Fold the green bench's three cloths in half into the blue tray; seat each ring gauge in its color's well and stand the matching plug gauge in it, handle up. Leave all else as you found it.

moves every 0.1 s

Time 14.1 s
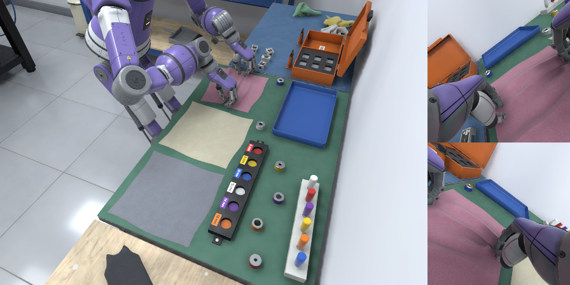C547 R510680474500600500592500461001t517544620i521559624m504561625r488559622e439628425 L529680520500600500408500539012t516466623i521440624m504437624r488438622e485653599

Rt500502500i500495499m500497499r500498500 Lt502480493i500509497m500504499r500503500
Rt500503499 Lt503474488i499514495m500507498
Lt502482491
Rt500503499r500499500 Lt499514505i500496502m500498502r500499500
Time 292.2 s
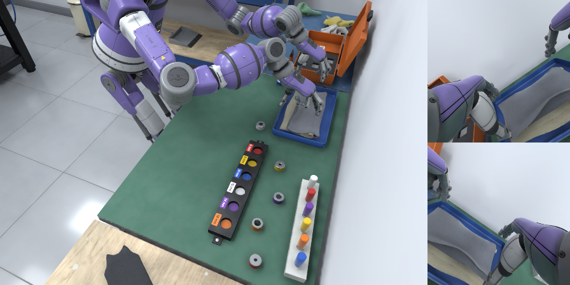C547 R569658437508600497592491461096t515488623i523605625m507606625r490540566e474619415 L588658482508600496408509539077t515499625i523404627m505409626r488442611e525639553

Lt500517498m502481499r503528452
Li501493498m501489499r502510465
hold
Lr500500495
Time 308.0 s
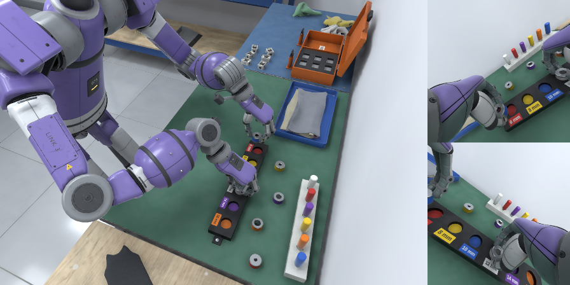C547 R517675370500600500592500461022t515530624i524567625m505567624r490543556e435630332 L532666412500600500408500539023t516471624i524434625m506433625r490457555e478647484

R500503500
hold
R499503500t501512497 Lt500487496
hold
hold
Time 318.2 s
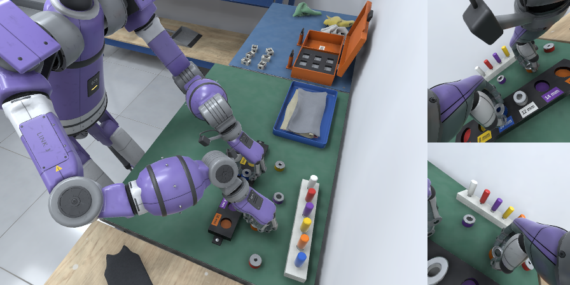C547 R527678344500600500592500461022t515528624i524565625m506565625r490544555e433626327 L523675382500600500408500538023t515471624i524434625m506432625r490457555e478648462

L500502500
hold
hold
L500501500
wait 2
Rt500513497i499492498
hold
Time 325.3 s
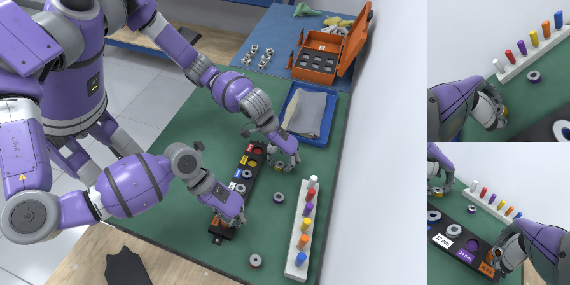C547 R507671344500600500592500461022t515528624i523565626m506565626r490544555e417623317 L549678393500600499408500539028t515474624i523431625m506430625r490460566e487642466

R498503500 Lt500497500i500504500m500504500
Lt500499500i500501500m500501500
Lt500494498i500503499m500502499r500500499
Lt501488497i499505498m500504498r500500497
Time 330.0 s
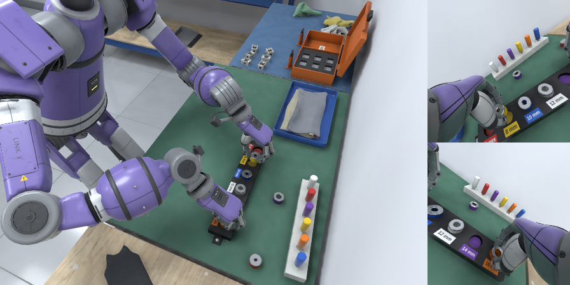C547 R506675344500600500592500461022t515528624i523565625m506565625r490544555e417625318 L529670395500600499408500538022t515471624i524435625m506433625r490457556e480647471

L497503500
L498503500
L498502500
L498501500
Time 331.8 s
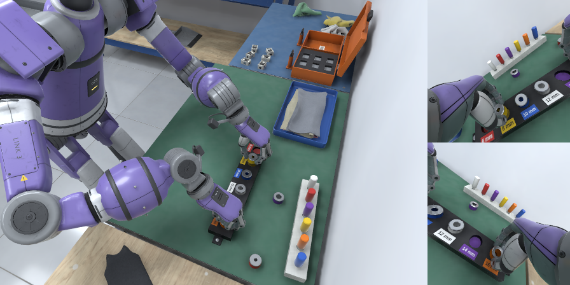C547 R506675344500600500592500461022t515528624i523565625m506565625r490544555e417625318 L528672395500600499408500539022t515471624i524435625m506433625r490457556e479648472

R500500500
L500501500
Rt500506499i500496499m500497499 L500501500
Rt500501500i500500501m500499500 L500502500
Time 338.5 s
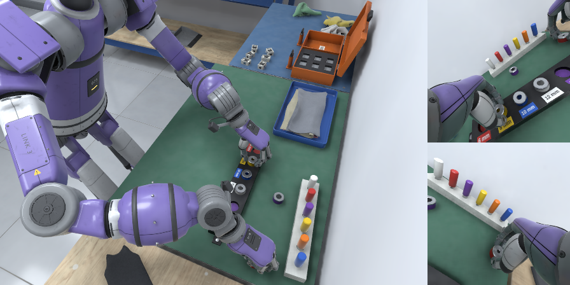C547 R523678320500600500592500461024t516530623i524568625m506569624r490541562e426622320 L528675395500600500408500539022t515471624i523435625m506433625r490457556e479648473

hold
Rt500508498m500495499r500501497
Rt500506498i499496499m500496499r500501497
hold
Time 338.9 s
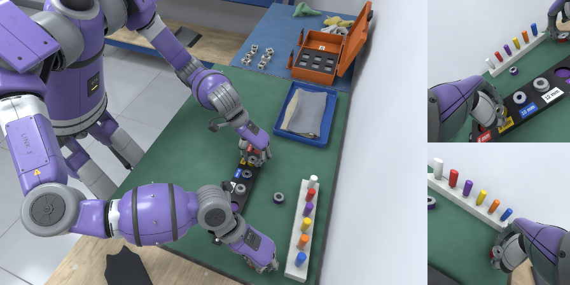C547 R523678320500600500592500461024t515529623i524568625m506568625r490542558e426622320 L528675395500600500408500539022t515471624i523435625m506433625r490457556e479648473

Rr500501498
Rm500496499r500501498
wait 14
Lt501493498i499504499m500503499
Lt500501500i500501500m500501500
Li500499500m500499500
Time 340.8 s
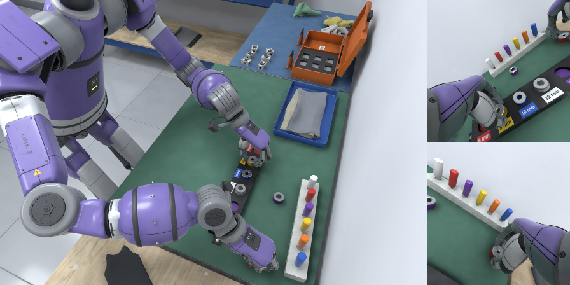C547 R523678320500600500592500461024t515529623i523568625m506568625r490543556e426622320 L528675395500600500408500539024t515472624i523435625m506432625r490457556e479648472

Lt500501500i500498500m500498500
Lt500502500i500498500m500498500
Lt500503500i500497500m500497500
Lt500503500m500498500
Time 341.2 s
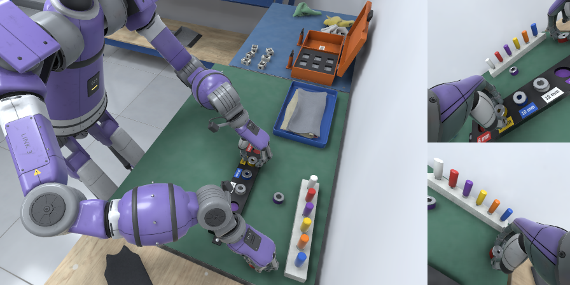C547 R523678320500600500592500461024t515529623i523568625m506568625r490543556e426622320 L528675395500600500408500539029t515474624i523431626m506429625r490457556e479648472

Lt500503500m500500499
Lt500506500i500497500m500499500r500501502
Lt500506500r500501505
Lt500505500r500501505
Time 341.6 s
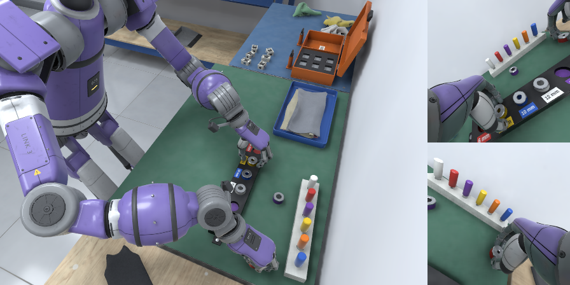C547 R523678320500600500592500461024t515529623i523568625m506568625r490543556e426622320 L528675395500600500408500539037t515480624i523429626m506428625r490458559e479648473

Lt500502500r500501506
Li500497500m500498500r500501505
Li500496500r500501504
Lm500497500
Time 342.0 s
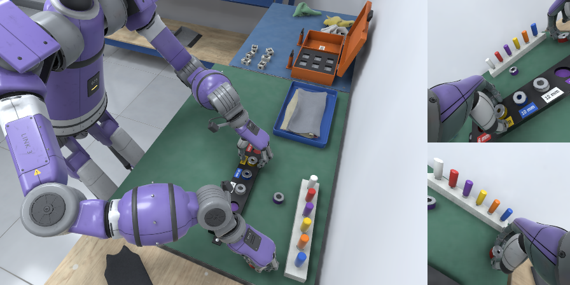C547 R523678320500600500592500461024t515529623i523568625m506568625r490543556e426622320 L528675395500600499408500539040t515481624i523425626m506426625r490460565e479648473

L500499500
L500497500r500500501
L500494500
L500492500
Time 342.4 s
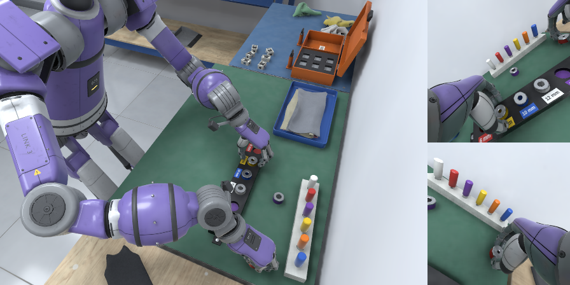C547 R523678320500600500592500461024t515529623i523568625m506568625r490543556e426622320 L528674395500600500408500538042t515481624i523424626m506425625r490460566e479648472

L500491500
L500491500
L500492500
L500494500
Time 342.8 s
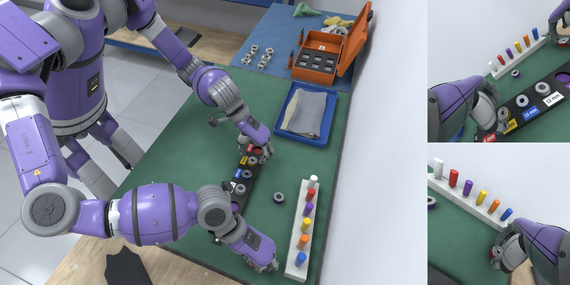C547 R523678320500600500592500461024t515529623i523568625m506568625r490543556e426622320 L528670395500600499408500539042t515481624i523424626m506425625r490460566e480647472

L500496500
L500498500
hold
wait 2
L500499502
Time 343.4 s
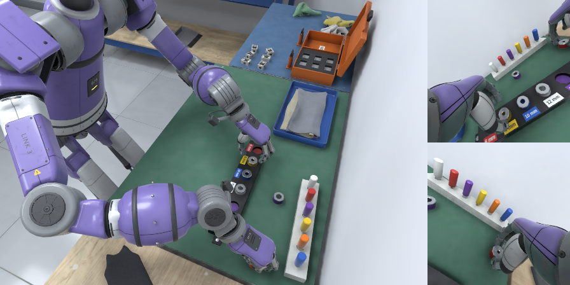C547 R523678320500600500592500461024t515529623i523568625m506568625r490543556e426622320 L528669395500600499408500539042t515481624i523424626m506425625r490460566e480647472

R500499500 L501498504
R500497500 L502497508
R500496500 L503496512
R500495500 L505494517
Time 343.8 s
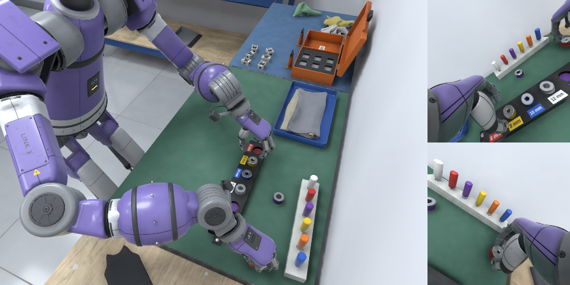C547 R523677320500600500592500461024t515529623i523568625m506568625r490543556e426621320 L529668399500600500408500539042t515481624i523424626m506425625r490460566e481646474

R499495500 L506494520
R500494501 L508495522
R500494501 L509496524
R500492502t501509498i500496499m500495498r500501500 L510498526
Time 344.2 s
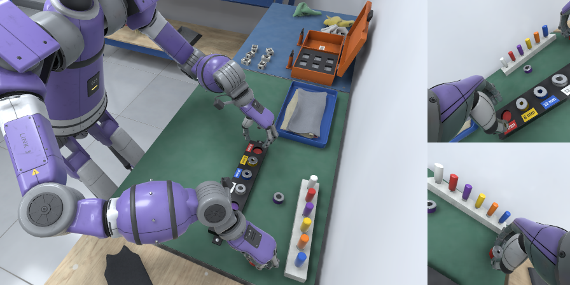C547 R523675320500600500592500461024t515529623i523568625m506568625r490543556e426621319 L533666409500600499408500539042t515481624i523424626m506425625r490460566e481645481

R500491503t501511498i500495499m500494498 L510498528
R500490504 L510498528e501493525
R500490505t501511497i499494499e501494497 L510498528
R500490507t501512497m499493498 L511498528
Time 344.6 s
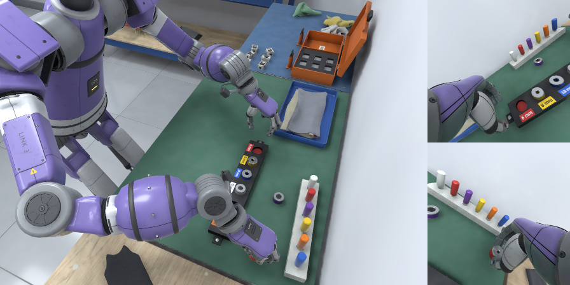C547 R523671322500600500592500461023t515529624i524567625m506568625r490543556e426619318 L536665419500600499408500539042t515481624i523424626m506425625r490460566e481643492

R500491511 L511498527
R502494519 L510499528
R504495525 L510498528
R505497531 L511498528
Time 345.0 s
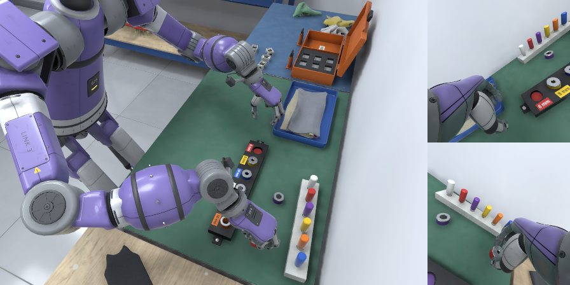C547 R524668330500600500592500461023t515529624i524567625m506568625r490543556e428619319 L541664432500600499408500539042t515481624i523424626m506425625r490460566e479639501

R505498535 L511498527
R504498536 L510498527
R504498537 L510498528
R505499535e515504511 L511498528
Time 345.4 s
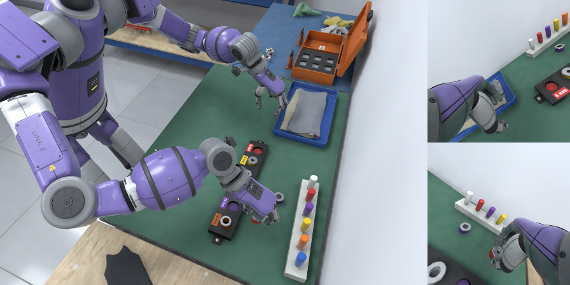C547 R526668345500600500592500461023t515529624i524567625m506568625r490543556e433622324 L546663444500600500408500539042t515481624i523424626m506425625r490460566e478635509

R505499535e516503512 L510499527
R505498536e516504514 L510498525
R505497536e516504516 L508498522
R505498535 L506499516
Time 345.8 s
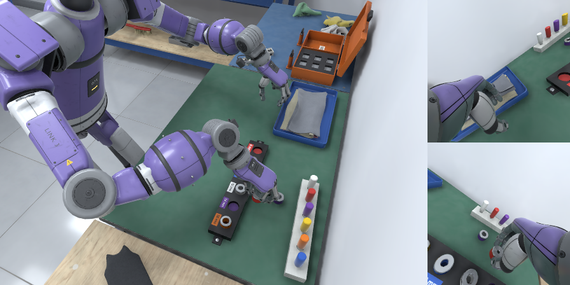C547 R528667360500600500592500461023t515529624i524567625m506568625r490543556e440624330 L549663454500600499408500539042t515481624i523424626m506425625r490460566e476632516

R505498534 L504500509
R504500534 L502500504
R504501532 L500500501
R504501531
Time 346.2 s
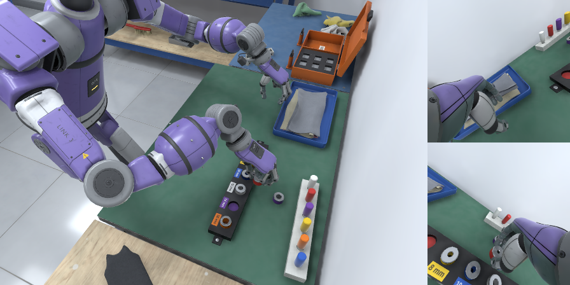C547 R530667374500600500592500461023t515529624i524567625m506568625r490543556e446626338 L550662455500600500408500539042t515481624i523424626m506425625r490460566e476631517

R504501531
R504501531e513501519
R503501530e513500518
R504500531e512500520
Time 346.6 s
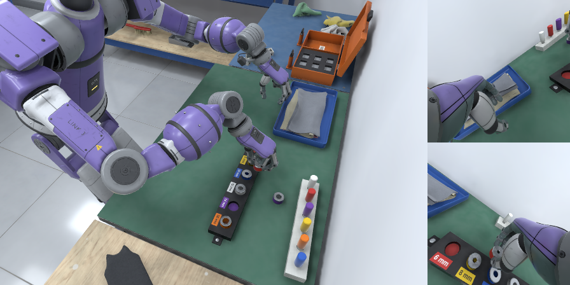C547 R531668387500600500592500461023t515529624i524567625m506568625r490543556e451627346 L550663455500600500408500539042t515481624i523424626m506425625r490460566e476630517

R503502531e511502522
R504501530e511501522
R503502529e510501521
R503501528
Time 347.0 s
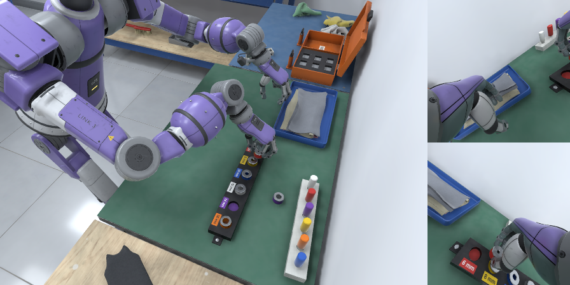C547 R533668398500600500592500461023t515529624i524567625m506567625r490543556e456627355 L550663455500600500408500539042t515481624i523424626m506425625r490460566e476631517

R503502524
R502503518
R501503512
R500504508
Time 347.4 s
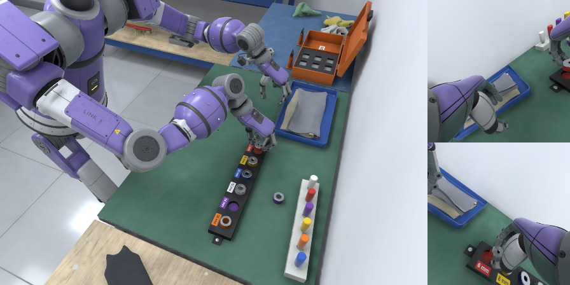C547 R534670407500600500592500461023t515529624i524567625m506567625r490543556e458628362 L550662455500600500408500539042t515481624i523424626m506425625r490460566e476630517

R500505505
R500505503
R500503502
R500502502
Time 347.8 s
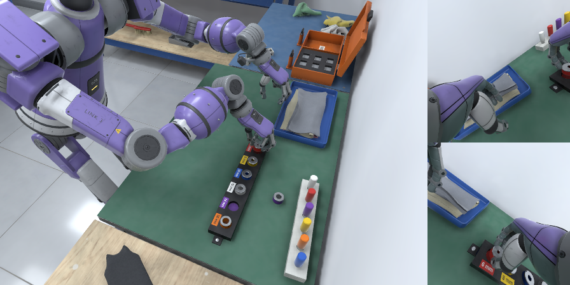C547 R533672408500600500592500461023t515529624i524567625m506567625r490543556e458629363 L550662455500600500408500539042t515481624i523424626m506425625r490460566e476630517

R500501502
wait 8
R500500500
hold
R500501500
R500502500t500513497i499494499m501494499
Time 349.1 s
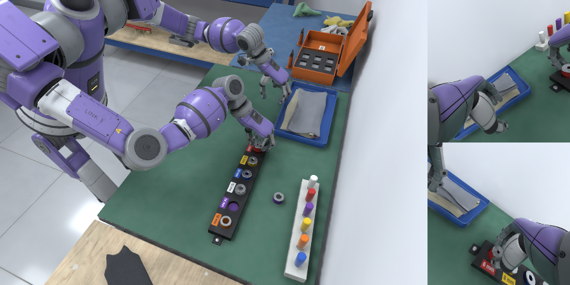C547 R534672408500600500592500461023t515529624i524567625m506567625r490543556e458629364 L550663455500600500408500539042t515481624i523424626m506425625r490460566e476630517

R500503500
R500503500
R500502500
R500502500
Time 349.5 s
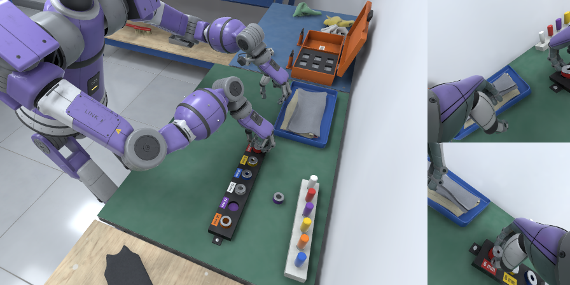C547 R534673408500600500592500461023t514530624i524567625m507568626r490543556e457629364 L550663455500600500408500539042t515481624i523424626m506425625r490460566e476630517

R500502500
R500502500
R500502500
R500502500
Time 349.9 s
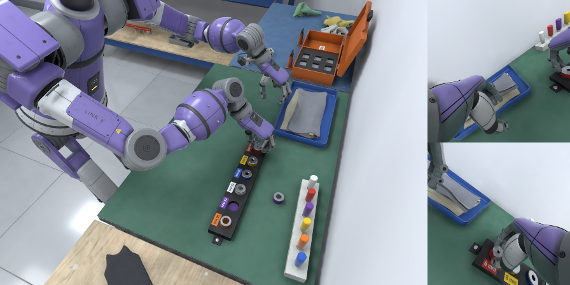C547 R534674408500600500592500461023t514530624i524567625m507568626r490543556e457629364 L550663455500600500408500539042t515481624i523424626m506425625r490460566e476630517

R500502500t502512496m499493497
R500502500
hold
R500501500
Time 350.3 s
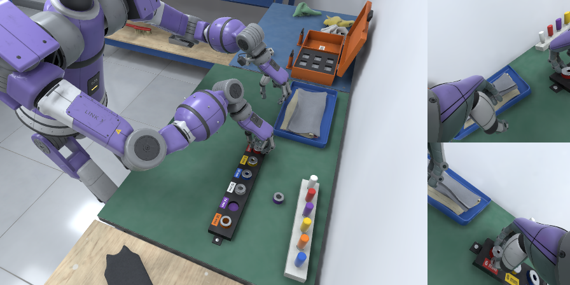C547 R534675408500600500592500461023t515529624i523567625m506568625r490543556e457630364 L550663455500600500408500539042t515481624i523424626m506425625r490460566e476630517

hold
hold
R500500500
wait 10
Rt501506499i500497499m500497499
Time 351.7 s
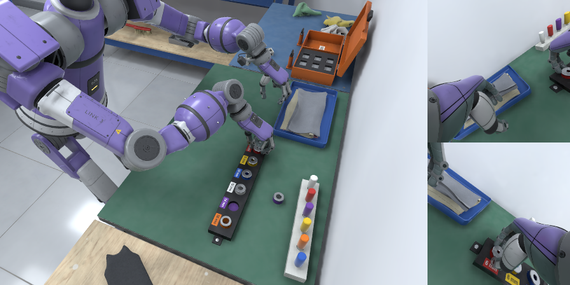C547 R534675408500600500592500461023t515529624i523567625m506568625r490543556e457630364 L550663455500600500408500539042t515481624i523424626m506425625r490460566e476630517

Rt500501500i500499500m500499500
Rt500499500i500501500m500501500
Rt500499500i500502500m500502500
Rt500499500i500502500m500502500
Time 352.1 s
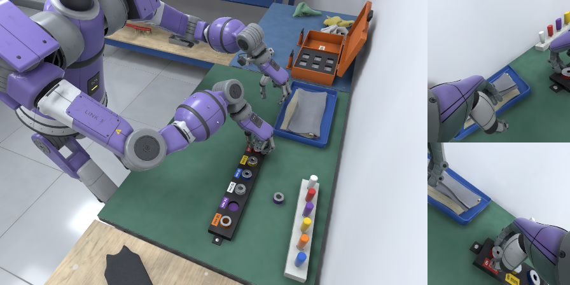C547 R534675408500600500592500461027t515527624i524569625m506570625r490543556e457630364 L550662455500600500408500539042t515481624i523424626m506425625r490460566e476630517

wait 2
Rm500499500
Rt500497500i500503500m500502500
hold
Rt500496500r500499502
Rt500497500r500499505
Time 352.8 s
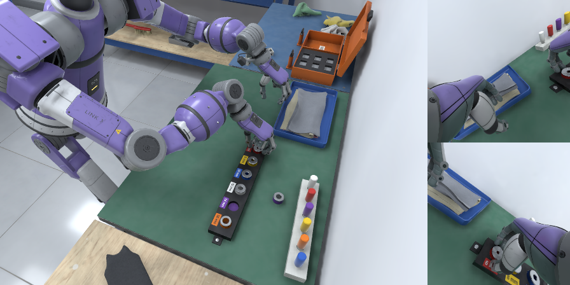C547 R534675408500600500592500461034t515523624i524572625m506572625r490543557e457630364 L550663455500600500408500539042t515481624i523424626m506425625r490460566e476630517

Rr500499505
Rr500499505
Rt500497500i500502500m500502500r500499505
Rr500498504
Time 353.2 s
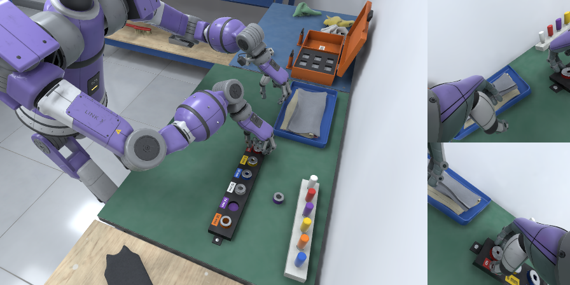C547 R534675408500600500592500461038t515521624i524574625m506573625r490541564e457630364 L550663455500600500408500539042t515481624i523424626m506425625r490460566e476630517

Rr500499503
hold
R500499500t500499500i500501500m500501500
hold
R500497500
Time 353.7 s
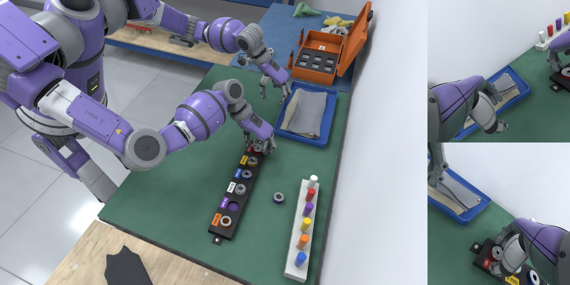C547 R534675408500600500592500461041t515519624i524575625m506575625r490540566e457630364 L550662455500600500408500539042t515481624i523424626m506425625r490460566e476630517

R500495500
R500493500
R500492500
R500492500
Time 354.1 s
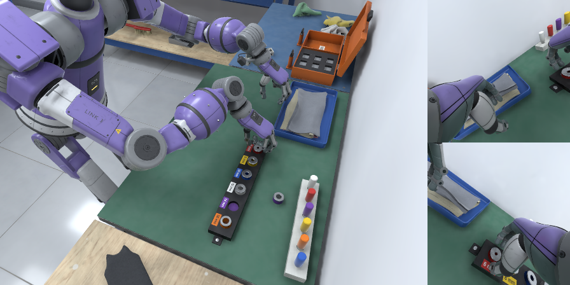C547 R534672408500600500592500461041t515519624i524575626m506575625r490540566e458629364 L550662455500600500408500539042t515481624i523424626m506425625r490460566e476630517

R500493500
R500495500
R500496499
hold
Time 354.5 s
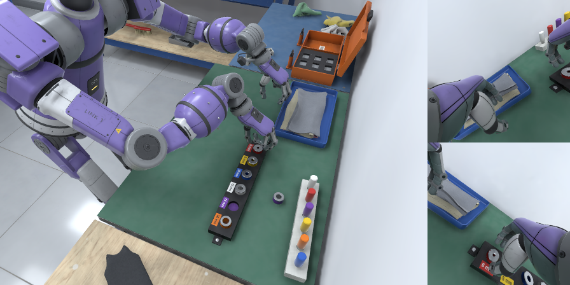C547 R534670408500600500592500461041t515519624i524575626m506575625r490540566e458628364 L550663455500600500408500539042t515481624i523424626m506425625r490460566e476630517

R500499500
hold
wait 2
R500500498
R501499496
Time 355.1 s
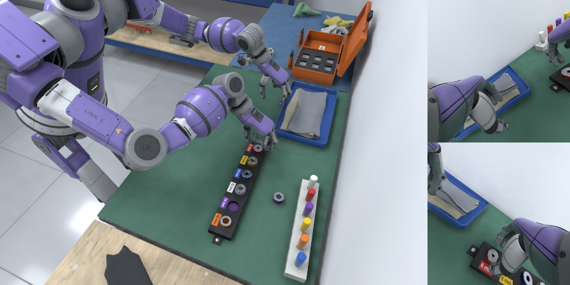C547 R534670408500600500592500461041t515519624i524575626m506575625r490540566e458628363 L550662455500600500408500539042t515481624i523424626m506425625r490460566e476630517

R502498493e501496493
R503497490
R504497485
R505498481
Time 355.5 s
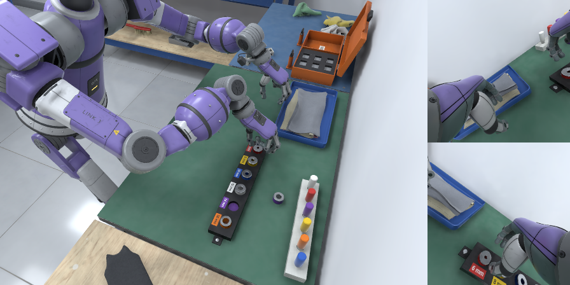C547 R535669403500600500592500461041t515519624i524575626m506575625r490540566e458627360 L550662455500600499408500539042t515481624i523424626m506425625r490460566e476631517

R505499477
R506500472
R507500469
R507501467
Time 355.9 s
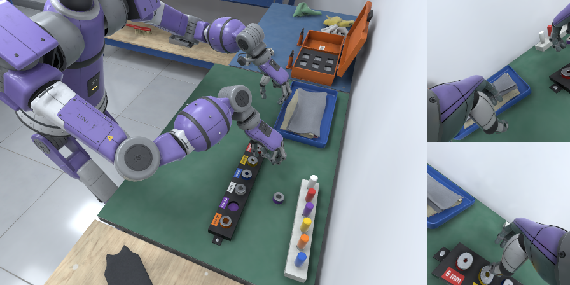C547 R538669391500600500592500461041t515519624i524575626m506575625r490540566e456626354 L550662455500600499408500539042t515481624i523424626m506425625r490460566e476631517

R507502466
R508502466e495494483
R508502466e495493484
R507502467e495494486
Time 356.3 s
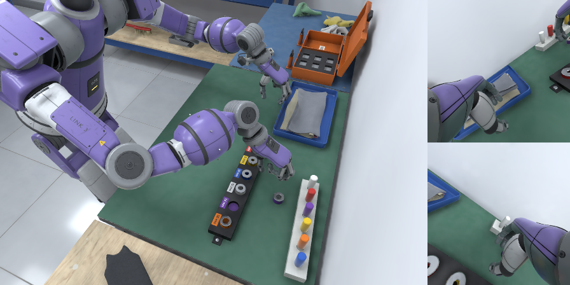C547 R541670377500600500592500461041t515519624i524575626m506575625r490540566e454624347 L550662455500600499408500539042t515481624i523424626m506425625r490460566e476630517

R506503469
R506503473
R505504479
R504505485
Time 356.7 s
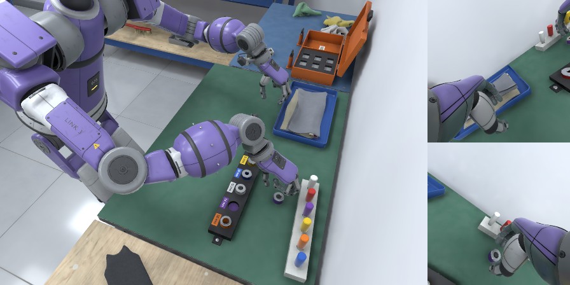C547 R543671367500600500592500461041t515519624i524575626m506575625r490540566e452623343 L550663455500600500408500539042t515481624i523424626m506425625r490460566e476630517

R503506491
R501507494
R501508497
R501508498
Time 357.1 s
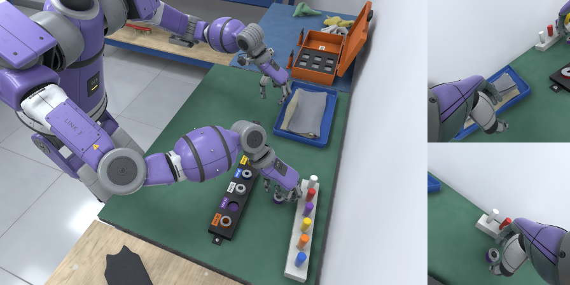C547 R544674364500600500592500461041t515519624i524575626m506575625r490540566e452623343 L550663455500600500408500539042t515481624i523424626m506425625r490460566e476630517

R500508499
R500508500
R500508501
R500507501i500499500m500499500
